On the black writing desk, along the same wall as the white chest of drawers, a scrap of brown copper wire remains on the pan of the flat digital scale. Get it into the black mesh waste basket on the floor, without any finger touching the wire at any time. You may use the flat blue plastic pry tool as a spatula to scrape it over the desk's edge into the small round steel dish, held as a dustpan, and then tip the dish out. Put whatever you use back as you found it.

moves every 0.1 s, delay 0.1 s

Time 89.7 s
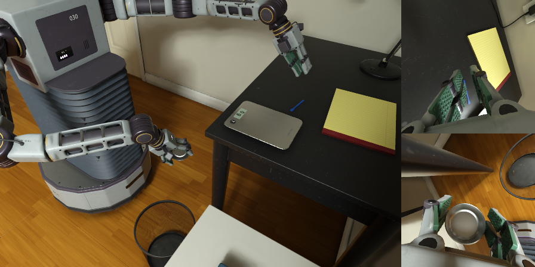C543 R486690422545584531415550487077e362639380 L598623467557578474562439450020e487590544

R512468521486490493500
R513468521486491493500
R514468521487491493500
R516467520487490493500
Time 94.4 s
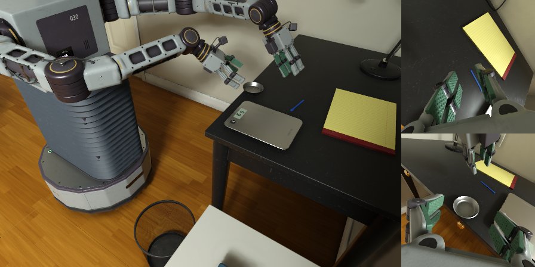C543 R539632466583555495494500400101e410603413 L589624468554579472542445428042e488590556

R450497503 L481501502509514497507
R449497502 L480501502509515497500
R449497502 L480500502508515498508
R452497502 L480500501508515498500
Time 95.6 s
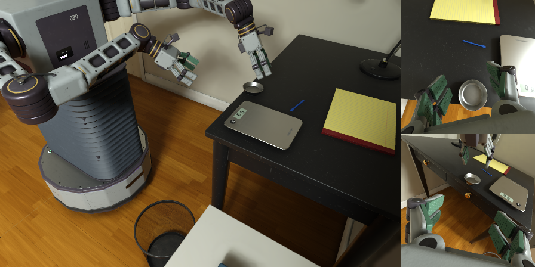C543 R499631469583556495494500400101e394604390 L563628470546584470476480405085e487589573

L480501501509514497508
L480501501509514497500
L481501502509514498505
L484501502507512498500
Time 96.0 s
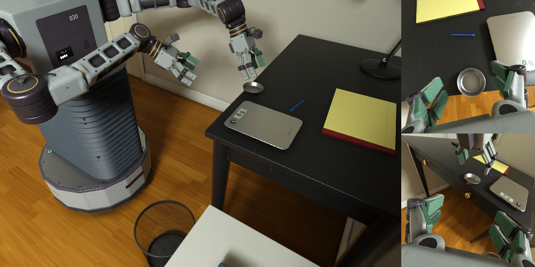C543 R499631469583556495494500400101e394604390 L555629470543585472455493411099e486589577

L488500501505508498500
L493499500503504499500
hold
hold
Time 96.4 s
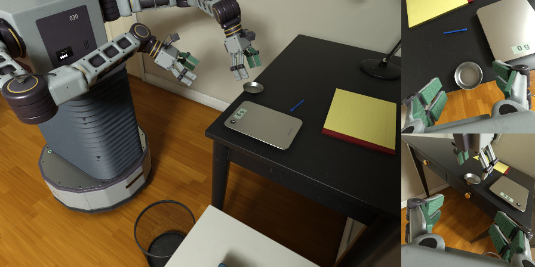C543 R499631469583556495494500400101e394604390 L551630471542586473446500416102e486589578

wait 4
L499498499
hold
L499498499
hold
hold
L501509500e501502497
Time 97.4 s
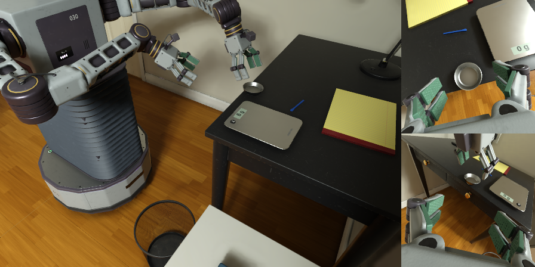C543 R499631469583556495494500400101e394604390 L551630471542587473446500416102e486589578

L504521499e501506497
L505525499e502509495
L505523498e502510494
L504518498e502506493
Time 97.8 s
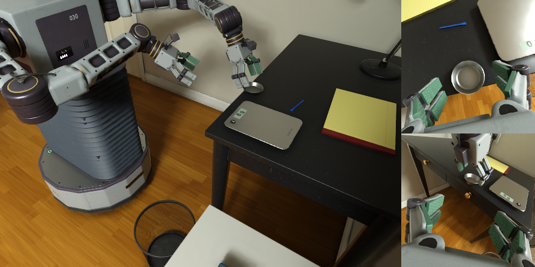C543 R499631469583556495494500400101e394604390 L553639470542587473446500416102e487591577

L503514498
L501505498
hold
L499498500
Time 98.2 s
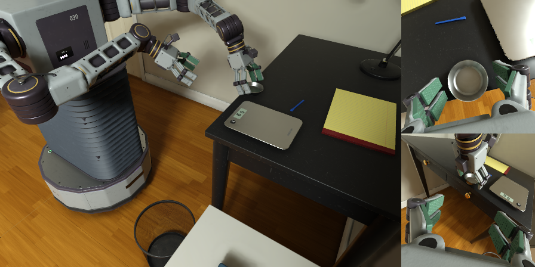C543 R499631469583556495494500400101e394604390 L555645469542587473446500416102e487593576

L499498500500500500467
hold
hold
L499498500
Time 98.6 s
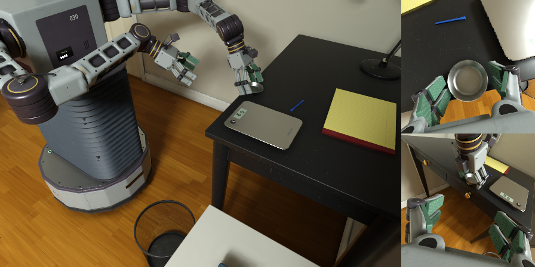C543 R499631469583556495494500400101e394604390 L555645469542587473446500416079e487593576

hold
hold
L500497500
L504492497
L511486494
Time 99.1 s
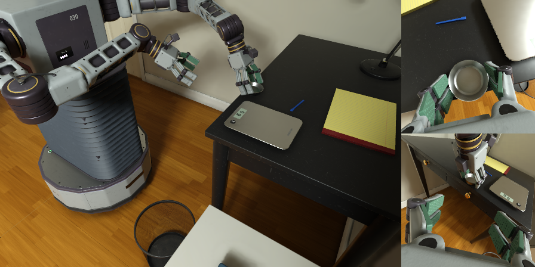C543 R499631469583556495494500400101e394604390 L556644469542587473446500416077e487593576

L520488489
L527494486
L524500487
L518503491
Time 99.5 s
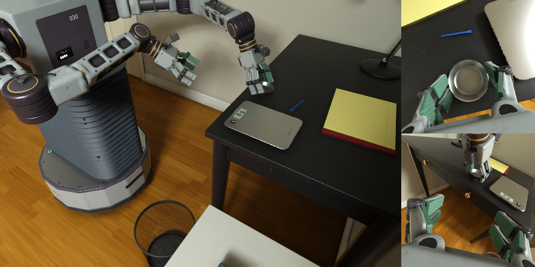C543 R499631469583556495494500400101e394604390 L566641464541587473446500416077e488593567

L511506494
L506507496500500499524
L502504498
hold
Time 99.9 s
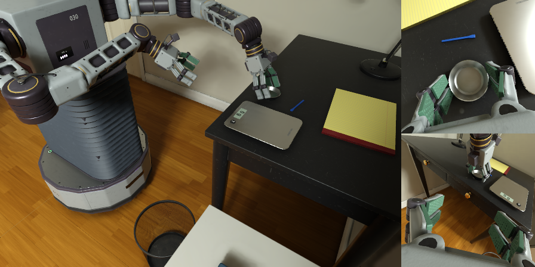C543 R499631469583556495494500400101e394604390 L571644462542587473445500416086e489594561

hold
L499496501
L498488501
L496478502e500489498
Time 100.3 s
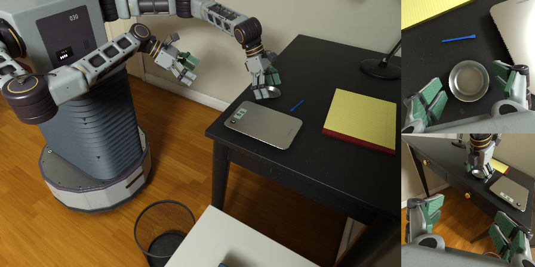C543 R499631469583556495494500400101e394604390 L571644462542587473446500416101e489594561

L492465504
L489456506
L488456507
L489461507
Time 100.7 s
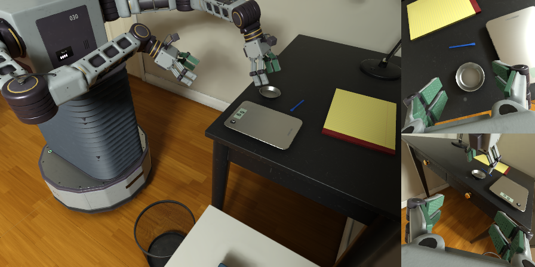C543 R499631469583556495494500400101e394604390 L567628464543586473446500416101e488589563

L491471505
L493481503
L496490501
hold
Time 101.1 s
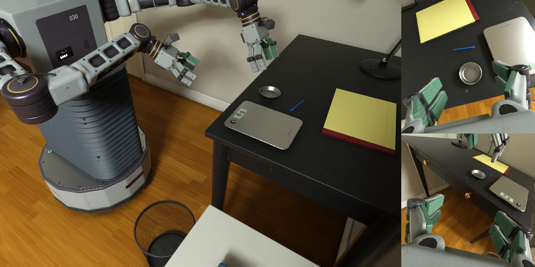C543 R499631469583556495494500400101e394604390 L564618466542586473446500416101e487585566

hold
hold
hold
hold
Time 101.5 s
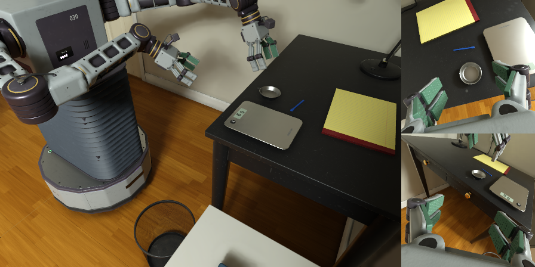C543 R499631469583556495494500400101e394604390 L564618466542587473446500416101e487584566

hold
hold
hold
hold
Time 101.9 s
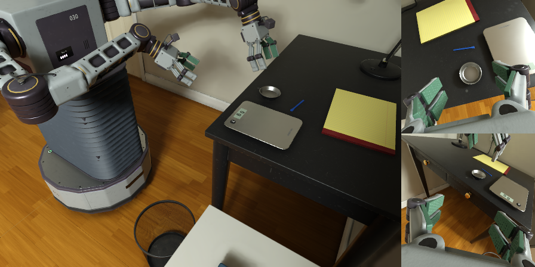C543 R499631469583556495494500400101e394604390 L564618466542587473446500416101e487584566

done
